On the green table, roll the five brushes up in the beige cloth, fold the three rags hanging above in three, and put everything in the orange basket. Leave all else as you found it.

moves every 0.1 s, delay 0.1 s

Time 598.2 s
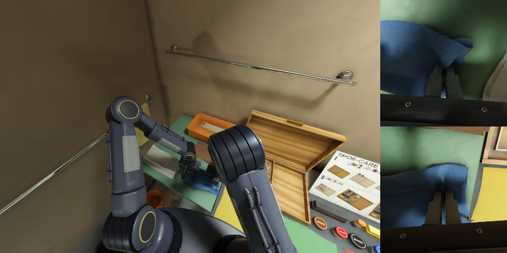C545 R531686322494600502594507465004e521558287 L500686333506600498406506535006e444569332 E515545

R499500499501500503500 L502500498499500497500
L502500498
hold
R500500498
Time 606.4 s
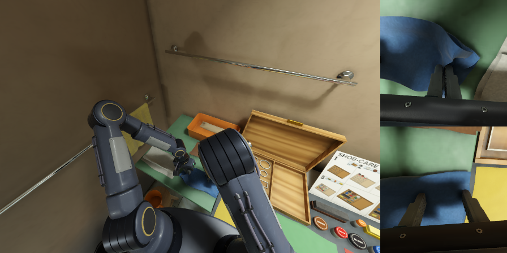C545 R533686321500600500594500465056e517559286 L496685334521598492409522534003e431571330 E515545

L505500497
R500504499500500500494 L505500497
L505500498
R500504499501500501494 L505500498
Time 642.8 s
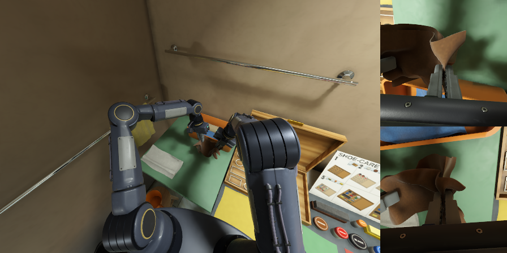C545 R537653358476596514583528452005e534553287 L516653370523596487417527548004e439578336 E515545

hold
hold
hold
hold
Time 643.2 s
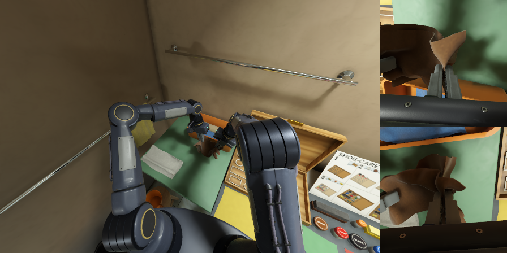C545 R537653358476596514583528452005e534553287 L516653370523596487417527548004e439578336 E515545

R500502495 L500502495
R500505492 L500505492
R500507489 L500507490
R500508489 L500507489
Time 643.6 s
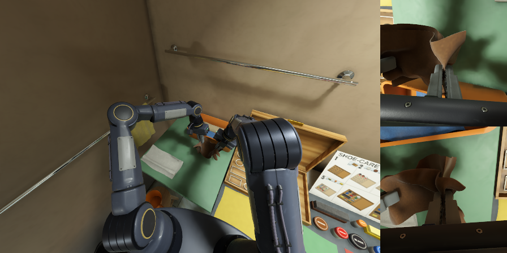C545 R537655357476596514583528452005e535552287 L516655368523596487416527548004e438578336 E515545

R500509487 L500509487
R500510486 L499511486
R500512485 L499512485
R499514483 L499513484
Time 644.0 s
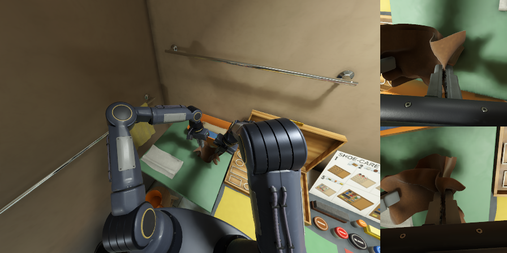C545 R537659352476596514583528452005e535551286 L516660363523596487417527548004e437578335 E515545

R499514483 L499513483
R500512484 L499512483
R499512483500500499500 L499512483
R499511483 L499511484
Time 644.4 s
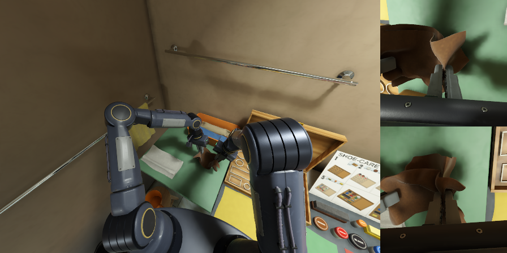C545 R536665345476596514583528452005e536551286 L515665356523596487416527548004e436577335 E515545

R498511483 L498511484
R499510484499500500500 L498510484500500501500
R498510484499500499500 L498510484e499501501
R498510484 L497509485501500501500e499501501
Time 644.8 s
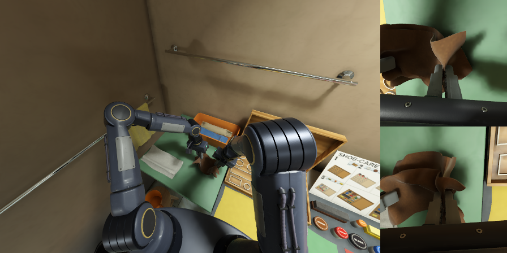C545 R536670339477596513584526452005e537550285 L515670350523596487416526548004e436577335 E515545

R496509484500500499500e496501500 L494509485
R497508485 L494509486501500501500
R497509487499500499500 L495509488
R499509490 L496509491501500501500
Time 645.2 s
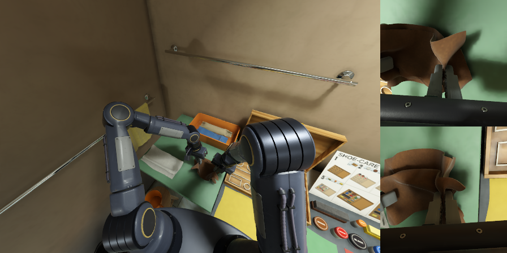C545 R534674332478597513584525452005e537550285 L512675344522597488416525548004e435577334 E515545

R500509494 L497510496501500503500
R502510496 L497510500503500506500
R503510497501500501500 L497511501504500507500
R504509498 L497510502504500506500
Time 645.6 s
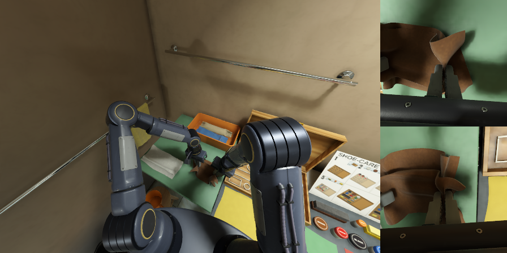C545 R534679330478597512584525452005e538552287 L511679343516598491415519549004e438576335 E515545

R504508498 L497510502504500506500
R504508498 L497509502504500506500
R504507498 L497509502504499507500
R504506498 L497509502504499507500
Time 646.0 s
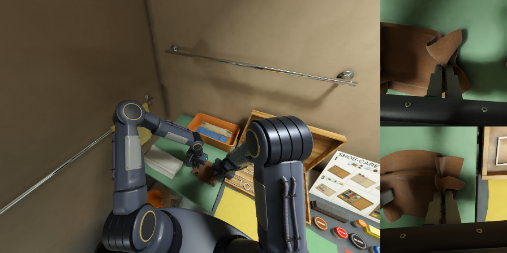C545 R535682330477597513584526452005e542554291 L511683344509599496414510550004e444576336 E515545

R503506499 L496511503503500507500
R504506499 L495513502503500507500
R504505499
L495508500501499504500
